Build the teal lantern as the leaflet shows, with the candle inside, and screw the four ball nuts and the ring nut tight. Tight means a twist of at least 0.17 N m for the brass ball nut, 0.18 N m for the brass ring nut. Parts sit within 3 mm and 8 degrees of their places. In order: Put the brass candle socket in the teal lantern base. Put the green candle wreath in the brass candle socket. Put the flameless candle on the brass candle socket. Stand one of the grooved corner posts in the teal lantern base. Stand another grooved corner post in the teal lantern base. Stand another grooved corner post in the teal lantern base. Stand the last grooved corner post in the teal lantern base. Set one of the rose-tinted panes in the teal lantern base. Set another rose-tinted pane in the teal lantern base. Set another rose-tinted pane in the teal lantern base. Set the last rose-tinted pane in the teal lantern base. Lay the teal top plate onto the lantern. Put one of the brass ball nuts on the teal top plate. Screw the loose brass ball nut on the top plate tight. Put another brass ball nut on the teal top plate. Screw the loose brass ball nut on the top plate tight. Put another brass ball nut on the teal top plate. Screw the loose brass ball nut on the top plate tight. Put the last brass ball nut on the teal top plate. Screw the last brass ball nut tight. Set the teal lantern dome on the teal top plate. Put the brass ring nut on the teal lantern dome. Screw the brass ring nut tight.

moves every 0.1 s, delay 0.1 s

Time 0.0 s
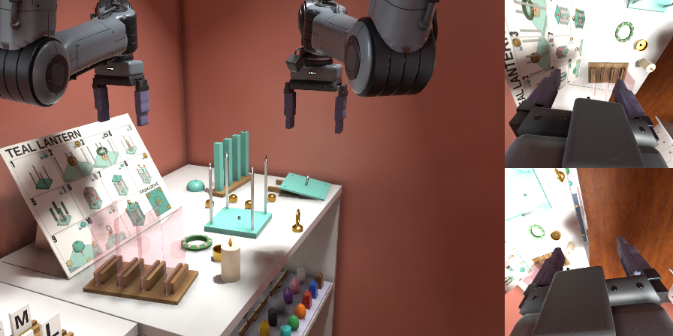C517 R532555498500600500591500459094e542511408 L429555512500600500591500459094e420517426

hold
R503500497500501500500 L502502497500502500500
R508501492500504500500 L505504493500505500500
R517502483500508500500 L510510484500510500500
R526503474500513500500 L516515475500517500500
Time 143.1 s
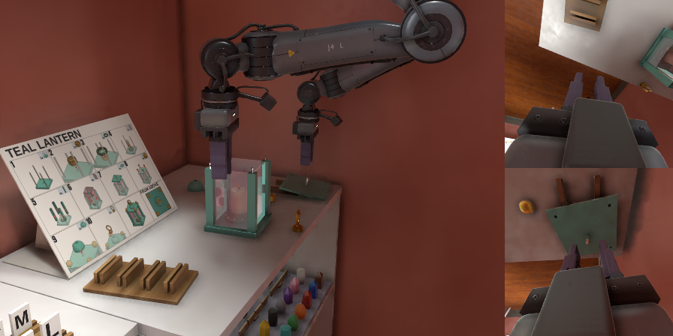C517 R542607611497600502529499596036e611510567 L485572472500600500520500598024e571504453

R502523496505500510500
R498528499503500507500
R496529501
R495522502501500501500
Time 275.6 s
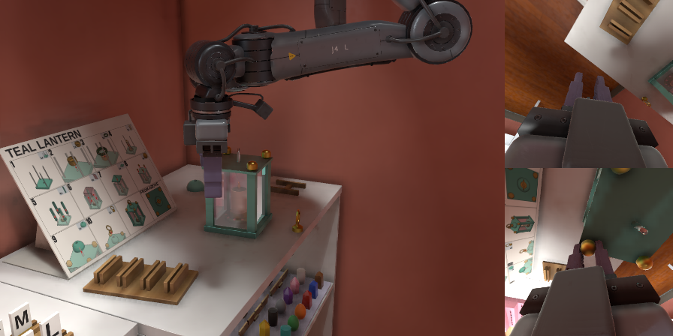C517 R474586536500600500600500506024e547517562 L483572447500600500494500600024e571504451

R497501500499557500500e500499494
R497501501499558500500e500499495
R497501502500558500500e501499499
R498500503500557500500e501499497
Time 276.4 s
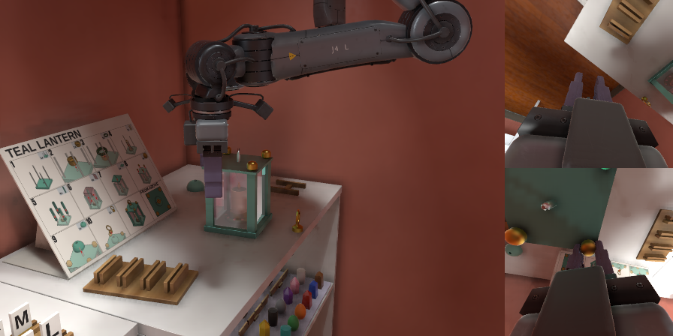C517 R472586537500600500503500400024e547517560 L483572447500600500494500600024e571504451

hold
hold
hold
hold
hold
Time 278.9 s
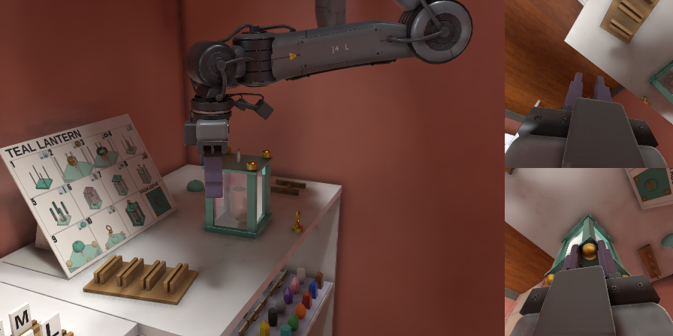C517 R474586537500600500438500579032e550517580 L483572447500600500494500600024e571504451

R500501500500444499500
R500500500500443499500
R500500500500443500500
R500500500500443500500
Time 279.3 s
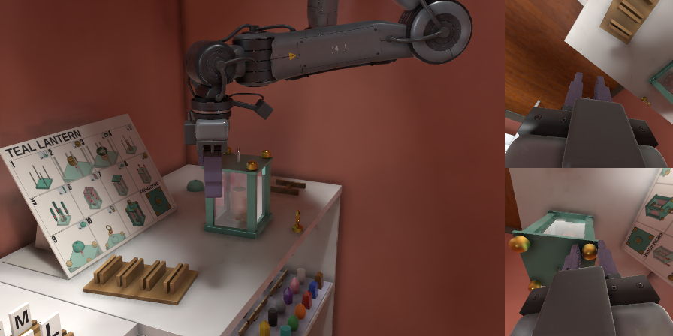C517 R474586537499600500400499491032e544517581 L483572447500600500494500600024e571504451

R500500500500444499500e483498506
R499500499500444499500e493499501
R500500499500443500500e500500499
R500500500500443500500e500500500
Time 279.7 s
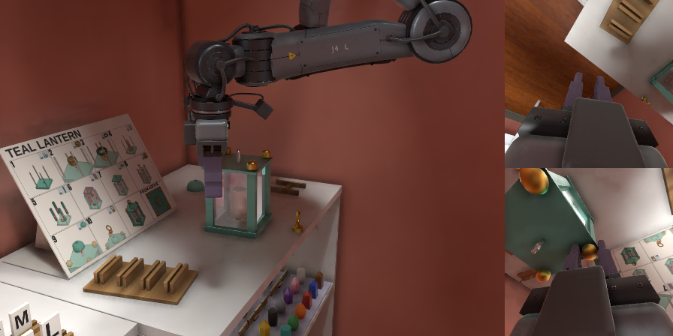C517 R474586537500600500443500418032e537517584 L483572447500600500494500600024e571504451

R500500500500443500500e499500500
R500500500500446500482e500500500
R501500501500461500500e502500499
R501500500500478500500e502500499
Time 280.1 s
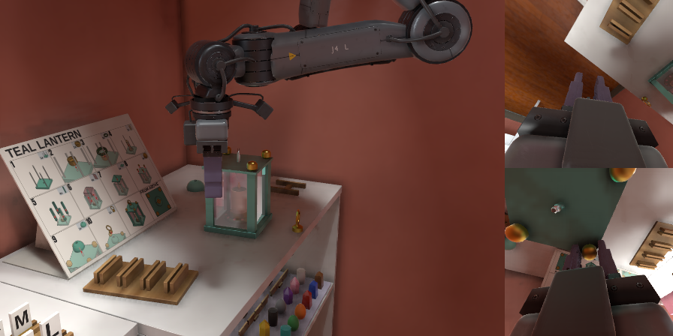C517 R474586537500600500516500401032e537517584 L483572447500600500494500600024e571504451

R500500500500490500500
hold
hold
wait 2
R499501500500525500500
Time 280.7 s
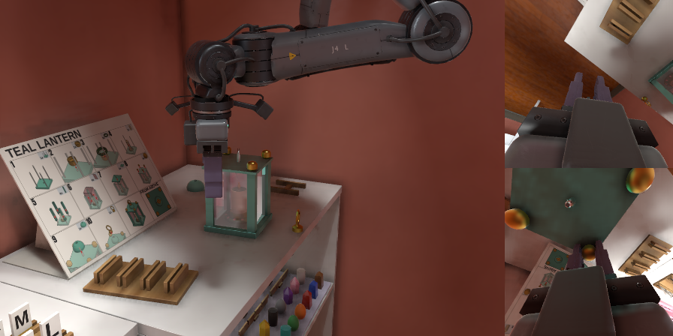C517 R474586537500600500535500406024e537517584 L483572447500600500494500600024e571504451

R499501500500549500500
R499501500500557500500
R499501500500558500500
R500501501500558500500
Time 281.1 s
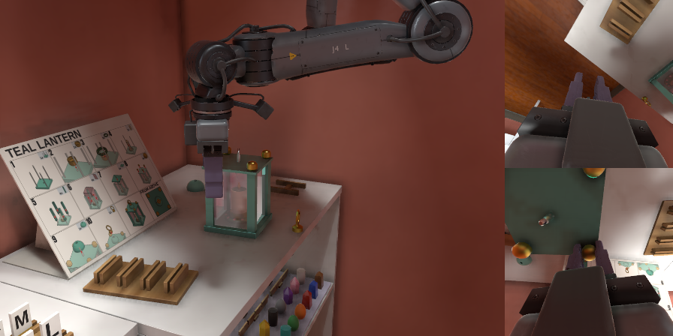C517 R474586537500600500478500402024e543517581 L483572447500600500494500600024e571504451

R500501501500558500500
R500501501500558500500
R500501501500558500500
R500501501500558500500
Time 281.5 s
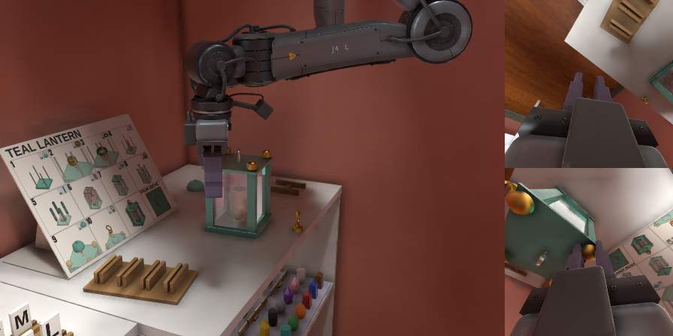C517 R474586537500600500410500456024e550517580 L483572447500600500494500600024e571504451

R501501501500558500500
R501501501500558500500
R501501501500557500500
R501501501500557500500
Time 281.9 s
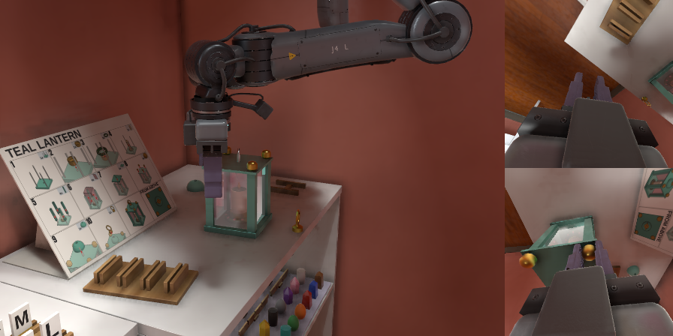C517 R474586537500600501405500531024e553517579 L483572447500600500494500600024e571504451

R502501501500558500500
R502501501500558500500
R502501501500557500500
R502501500500557499500
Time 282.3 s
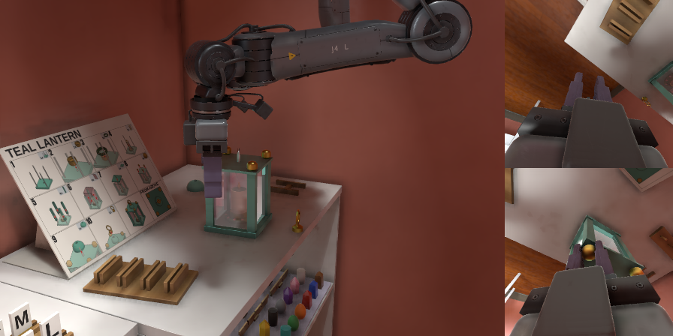C517 R473586537500600500475500597024e553517577 L483572447500600500494500600024e571504451

R502501500500558499500
R502501500499557500500e496500484
R502501499499557500500
R502501499500557499500
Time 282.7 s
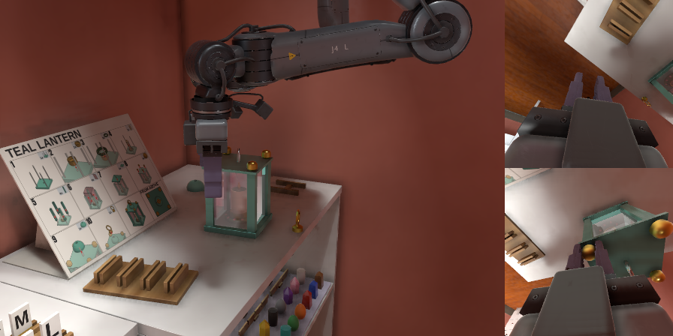C517 R474586538500600500559500581024e552517572 L483572447500600500494500600024e571504451

R501501499500557499500
R501501499499557500500
R501501499499557500500e498497478
R501501499500558499500e499498487
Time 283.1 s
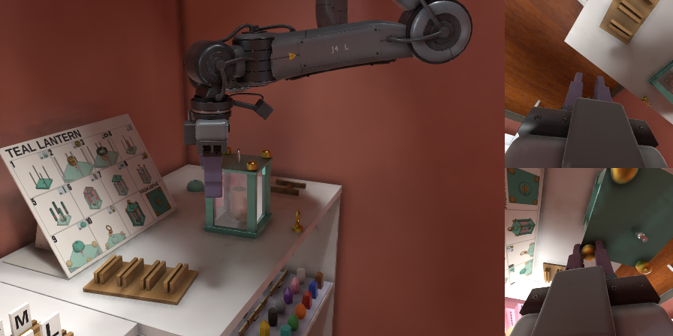C517 R474586538500600500599500517024e549517563 L483572447500600500494500600024e571504451

R501501499500558499500e500499493
R501501499500557500500e501500498
R501501499500557500500e500501501
R500500499500557500500e500500499
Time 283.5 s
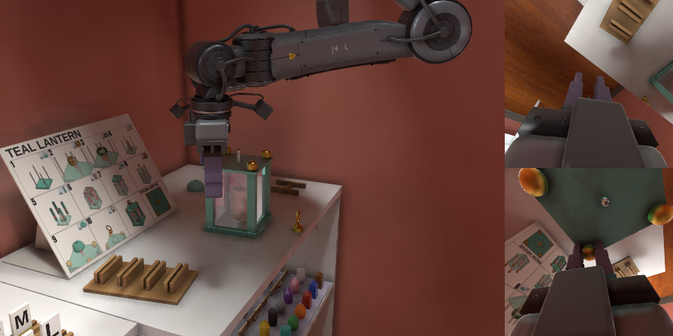C517 R474586538500600500567500426024e549517560 L483572447500600500494500600024e571504451

R500500499500554500515e500499494
R500500499500539500508e500499494
R500500500500522500500e500500498
R500500500500510500500
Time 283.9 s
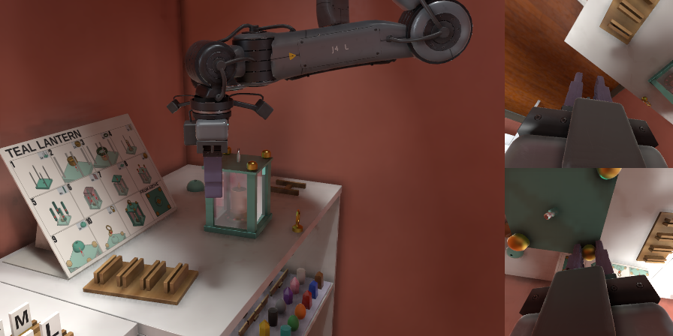C517 R474586537499600500503500400024e549516559 L483572447500600500494500600024e571504451

hold
hold
hold
hold
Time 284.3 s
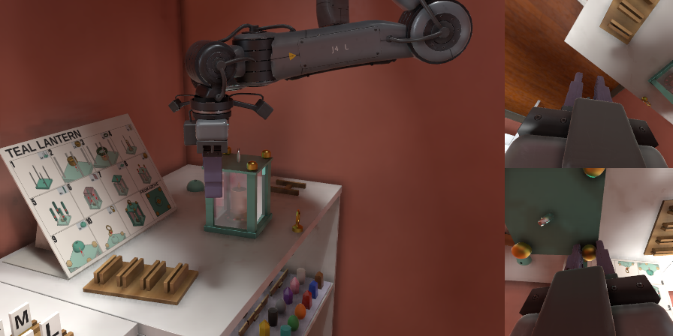C517 R474586537499600500489500401032e549516558 L483572447500600500494500600024e571504451

hold
R500500500500475500500
R500500500500451500500e505503528
R500500501500444500500
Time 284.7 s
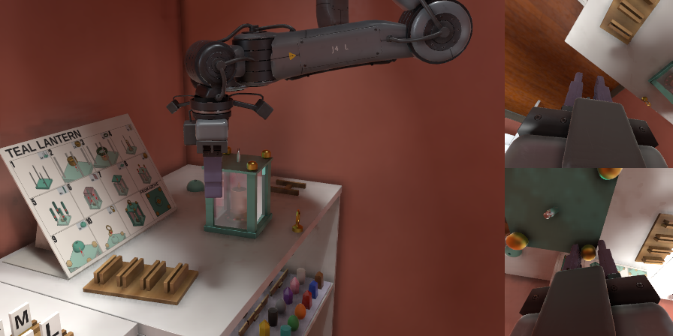C517 R474586537499600500515500401032e549517561 L483572447500600500494500600024e571504451

R500500500499443500500
R500500499499442500500
R501499500500443500500
R500499500500443500500
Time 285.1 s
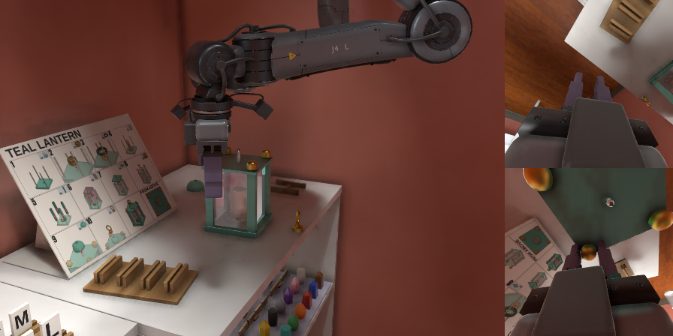C517 R474586537500600500580500440032e551517571 L483572447500600500494500600024e571504451

R499500500499443500500
R500500501499444500500
R500499500499444500500
R500500500500443500500
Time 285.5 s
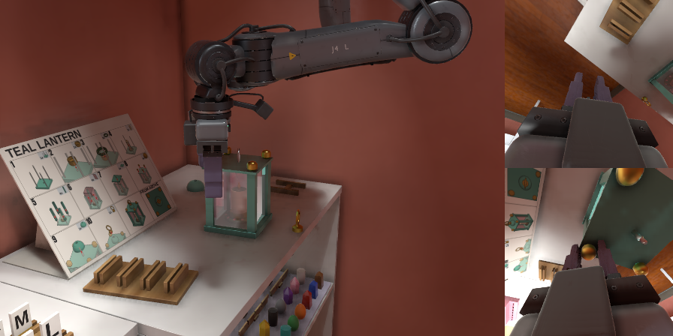C517 R474586537500600500594500535032e553517576 L483572447500600500494500600024e571504451

R500500500500444500500
R500500500500444500500
R500500500499443500500
R500500500499443500500
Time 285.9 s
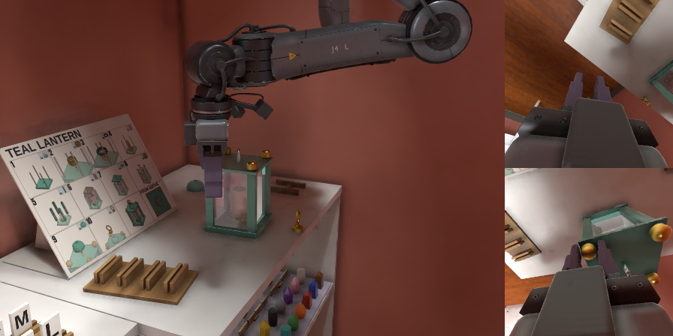C517 R474586537500600500533500595032e553517578 L483572447500600500494500600024e571504451

R500500500500444500500
R499500500500443500500
R499500500500443500500
R500500500500444500500
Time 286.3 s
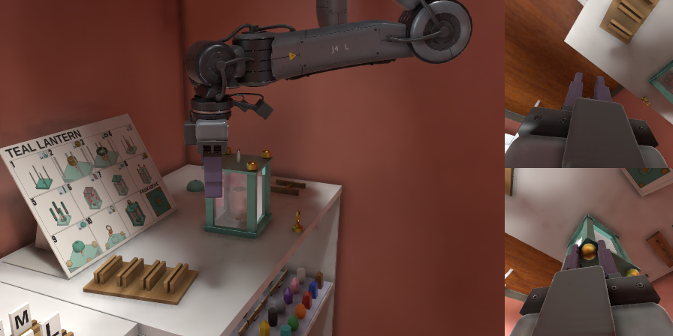C517 R474586537500600500447500585032e551517579 L483572447500600500494500600024e571504451

R500500501500444500500e484501502
R500500500500443499500
R500500500500443500500
R500500499500444500500
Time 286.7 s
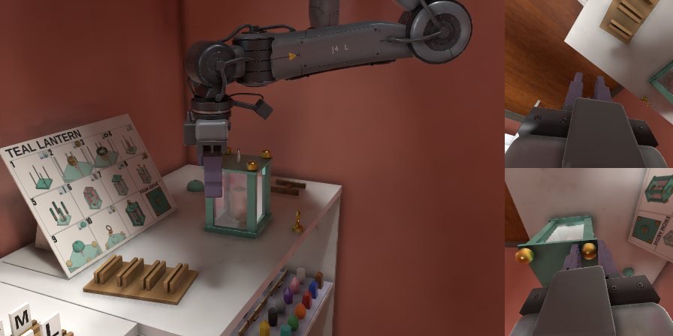C517 R474586537500600500401500513032e545518581 L483572447500600500494500600024e571504451

R500500501501443500500
R500500500500444499500e487498504
R500501500500444499500e496499499
R501501498500443499500e499500500
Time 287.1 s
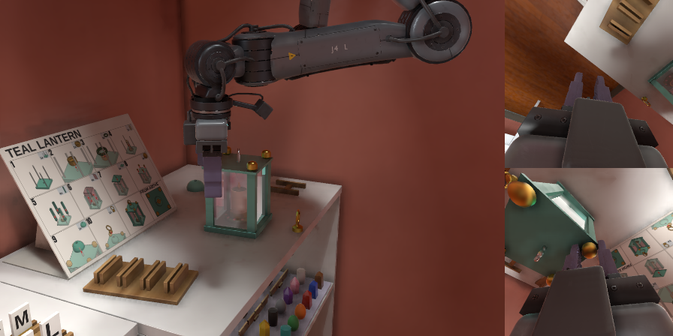C517 R474586538500600500427500432032e537517585 L483572447500600500494500600024e571504451

R499500500500443500500e501500500
R500500500500444500500e502501499
R501500500500446500482e499501501
R500500500500460500500e499500501
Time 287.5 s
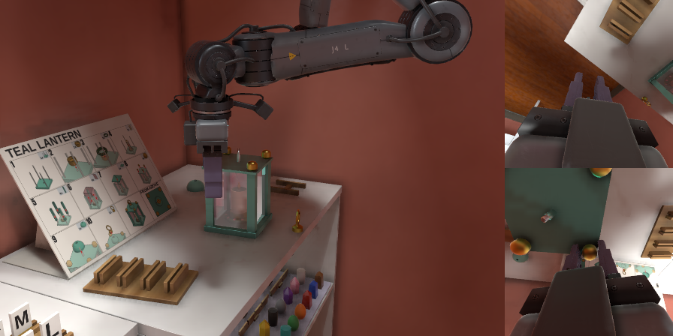C517 R474586537500600500505500400032e537517584 L483572447500600500494500600024e571504451

R500500501500478500500
R501500500500491500500e501500500
R500500500500497500500
hold
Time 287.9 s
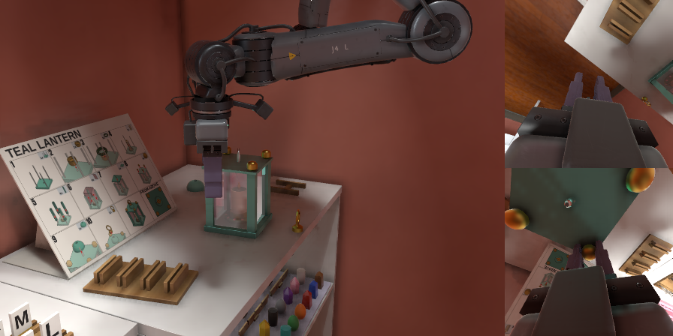C517 R474586537500600500535500406024e536517585 L483572447500600500494500600024e571504451

hold
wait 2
R500500500500525500500
R500501500500549500500
R500501500500556500500
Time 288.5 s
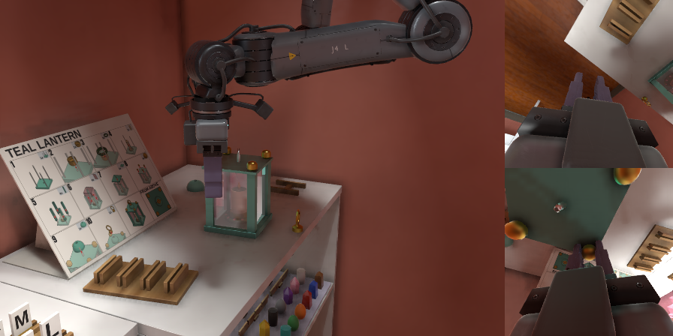C517 R474586537500600500510500400024e539517584 L483572447500600500494500600024e571504451

R500501500500557500500
R500501501500558500500
R500501501500558500500
R500501501500558500500
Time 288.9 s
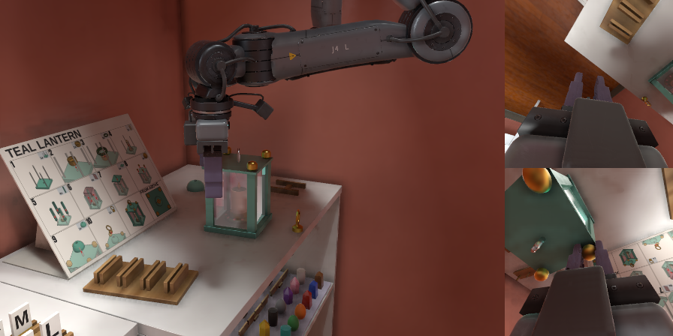C517 R474586537499600500430500429024e547517581 L483572447500600500494500600024e571504451

R500501501499558500500
R500501501499557500500
R501500501500557500500
R501500501500558500500
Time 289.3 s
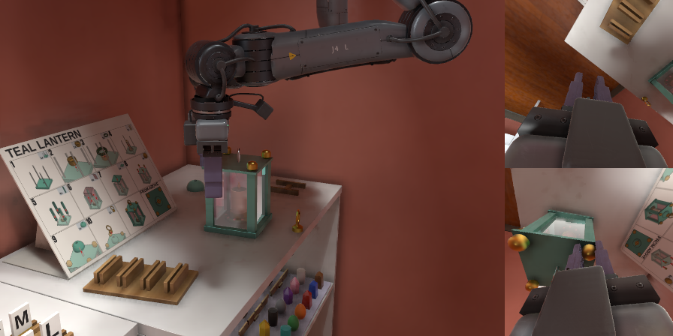C517 R474586537500600500400500509024e552517579 L483572447500600500494500600024e571504451

R501500501500558499500
R501500501500557499500
R501500501500557499500
R502500501500557499500
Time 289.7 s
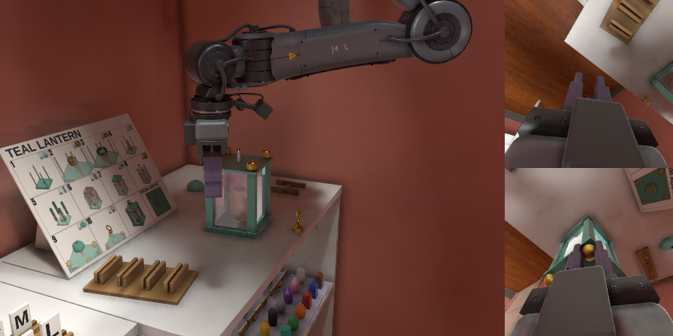C517 R474586537500600500435500576024e553517578 L483572447500600500494500600024e571504451

R502500500500557499500
R502500500500558499500
R502500500500558500500
R502500500500557500500
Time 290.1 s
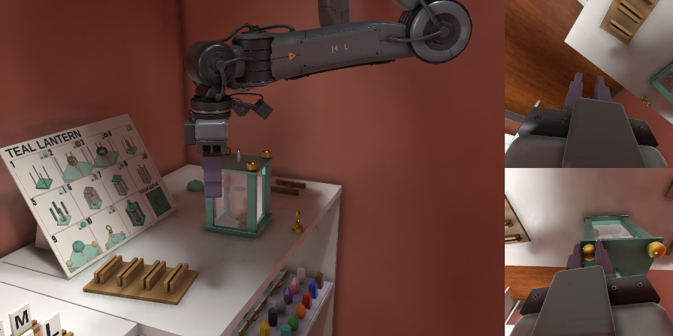C517 R474586537500600500529500596024e553517575 L483572447500600500494500600024e571504451

R502500500499557499500e494500482
R502500499499557499500
R501500499500557500500
R501500499500557500500
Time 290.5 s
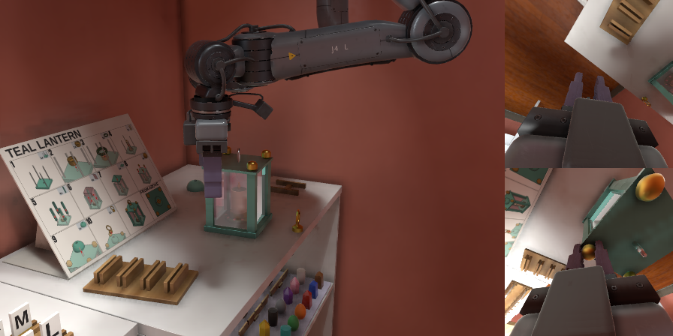C517 R474586538500600500588500548024e551517569 L483572447500600500494500600024e571504451

R501500499500558500500e496497476
R501500499500558500500e499498486
R501500499500557500500e501499496
R501500499500557500500e501500498
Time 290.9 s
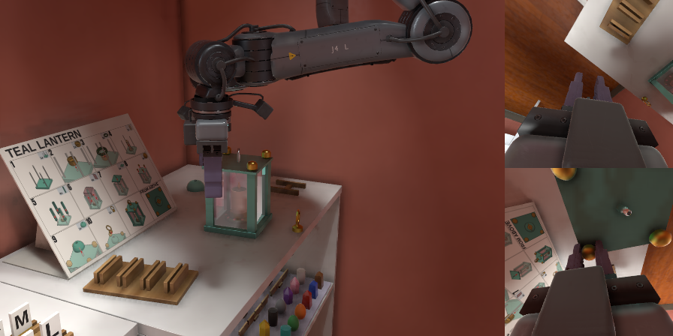C517 R474586538500600500588500453024e549517561 L483572447500600500494500600024e571504451

R501500499500558500500e500500498
R500500499500557500500e501500500
R500500499500554500514e500500498
R500500499500539500508
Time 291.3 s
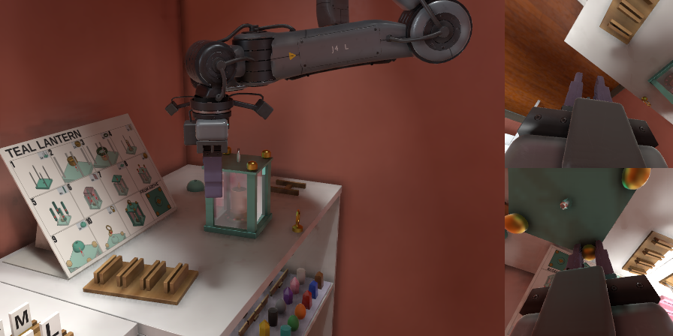C517 R474586538500600500529500404024e549516560 L483572447500600500494500600024e571504451

R500500500500522500500
R500500500500510500500
hold
hold
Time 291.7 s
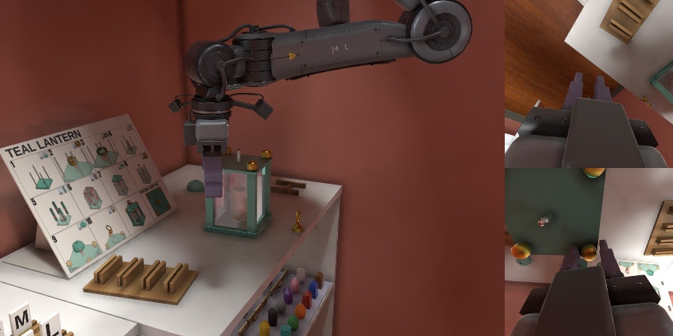C517 R474586537500600500489500401033e549516556 L483572447500600500494500600024e571504451

hold
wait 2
R500500500500475500500e502503518
R500500500499451500500
R500500502500443500500
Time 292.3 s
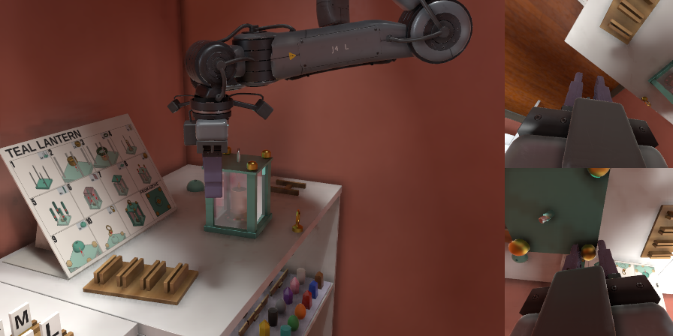C517 R474586537500600500504500400032e549516559 L483572447500600500494500600024e571504451

R500499499500442500500
R500499499499443500500
R501500500499444500500
R501500500499443500500
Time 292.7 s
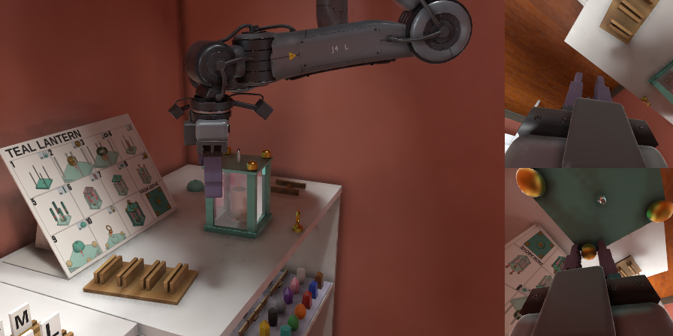C517 R474586537500600500580500440032e551517570 L483572447500600500494500600024e571504451

R500500501500443500500
R499499500499444500500
R500499500499444500500
R501500500499443500500
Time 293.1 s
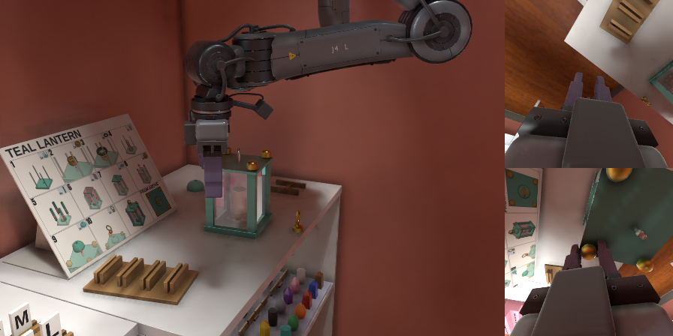C517 R474586538500600500597499524032e553517575 L483572447500600500494500600024e571504451

R500500501500443500500
R500500500500443500500
R499500500499444500500
R499500500499444500500
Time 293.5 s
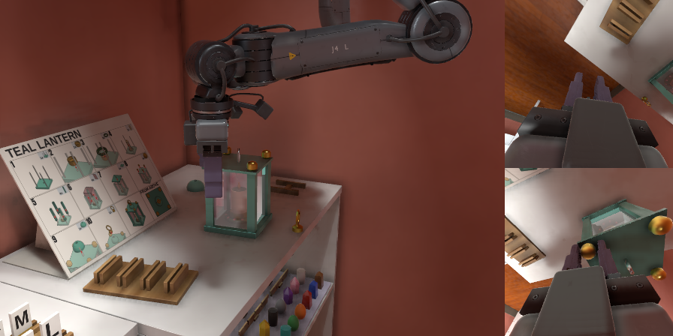C517 R474586538500600501552499585032e553517578 L483572447500600500494500600024e571504451

R500500499500444500500
R500500500500443500500
R500500501500443500500
R500500500500444500500
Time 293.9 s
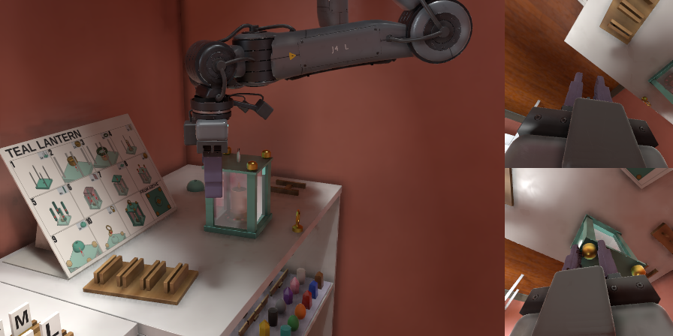C517 R474586537500600500468500595032e552517579 L483572447500600500494500600024e571504451

R500500500500444500500e485501502
R499500500500443500500
R500500500500443499500
R501500499500444499500
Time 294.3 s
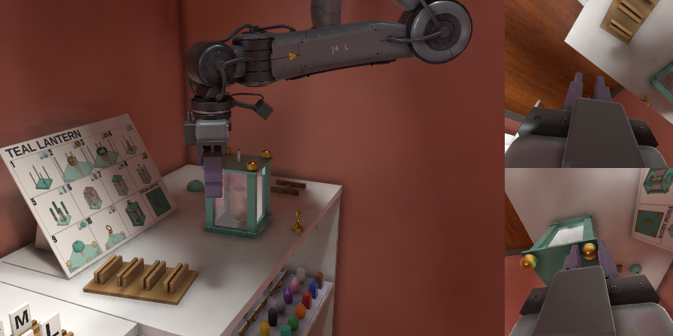C517 R474586538499600500403499524032e546517581 L483572447500600500494500600024e571504451

R500500499500444500500
R499500501500443500500e481498509
R500500501500443499500e491499503
R501501499500444499500e499500498
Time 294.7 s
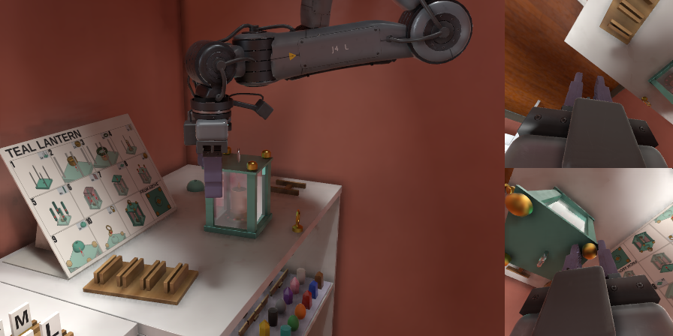C517 R474586538499600500420499440032e537517585 L483572447500600500494500600024e571504451

R500501499500444500500e500500499
R500500500500443500500e499500501
R500499501500446500482e500500500
R500500500500461500500e502500499
